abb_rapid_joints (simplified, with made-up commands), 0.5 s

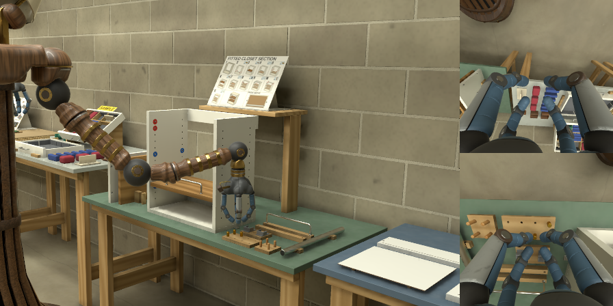R joints 64 44 -28 67 18 -105 -76, 562 -799 96, 0 -3 -100, 78 63 -2, 28, tips 0 -23 179, 23 0 179, 0 24 179, -23 0 179. L joints 104 83 -65 130 96 -102 -21, 423 550 459, 20 -1 -98, -69 71 -14, 50, tips 0 35 179, 35 0 179, 0 -35 179, -35 0 179. Torso joints 345. Base. Camera -1186 -2014 726, 80 58 -16, 59 -81 2
T_ROB_R: MoveAbsJ [63.9,43.5,-27.9,66.9,18.1,-105.0,-76.4], v10, fine, tool0;
T_ROB_R: g_MoveTo 27.8;
T_ROB_R: Set_thumb [0.0,-23.4,178.7];
T_ROB_R: Set_index [23.5,-0.3,179.1];
T_ROB_R: Set_middle [-0.3,24.0,178.8];
T_ROB_R: Set_ring [-23.2,-0.1,178.6];
T_ROB_L: MoveAbsJ [104.1,83.4,-65.5,129.7,96.0,-102.4,-20.7], v10, fine, tool0;
T_ROB_L: g_MoveTo 50.4;
T_ROB_L: Set_thumb [0.0,34.9,178.7];
T_ROB_L: Set_index [35.0,-0.5,178.5];
T_ROB_L: Set_middle [-0.2,-35.1,178.9];
T_ROB_L: Set_ring [-34.7,0.4,178.6];
Set_torso [345.3];
Set_base [0.0,0.0,0.0];

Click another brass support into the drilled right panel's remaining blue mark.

T_ROB_R: MoveAbsJ [61.8,46.0,-26.7,59.3,19.3,-101.5,-76.0], v80, fine, tool0;
T_ROB_R: g_MoveTo 27.9;
T_ROB_R: Set_thumb [0.0,-23.3,178.6];
T_ROB_R: Set_index [23.4,-0.3,179.1];
T_ROB_R: Set_middle [-0.3,23.9,178.3];
T_ROB_R: Set_ring [-23.3,-0.1,178.6];
T_ROB_L: g_MoveTo 50.3;
T_ROB_L: Set_thumb [0.0,34.8,178.7];
T_ROB_L: Set_index [35.1,-0.4,178.5];
T_ROB_L: Set_middle [0.0,-35.1,178.2];
T_ROB_L: Set_ring [-34.2,0.3,178.7];
